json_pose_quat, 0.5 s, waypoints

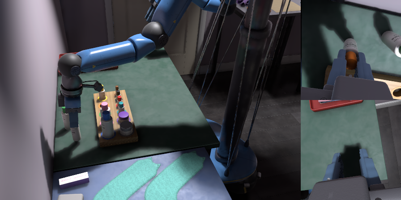R 415 -64 1006, 40 29 -87, 59 -81 0, 30. L 387 682 899, 8 6 -99, 59 -80 0, 19. Base. Camera -150 1286 1565, 30 -74 -60, -92 -38 1
{"right": {"position": [0.415, -0.064, 1.006], "rotation": [0.079, -0.919, -0.299, -0.243], "gripper": 0.030}, "left": {"position": [0.387, 0.682, 0.899], "rotation": [0.018, -0.949, -0.312, -0.049], "gripper": 0.019}, "base": [0.000, 0.000, 0.000]}

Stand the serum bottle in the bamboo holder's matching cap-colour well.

{"left": {"position": [0.402, 0.521, 0.925], "rotation": [0.017, -0.949, -0.312, -0.049], "gripper": 0.013}}
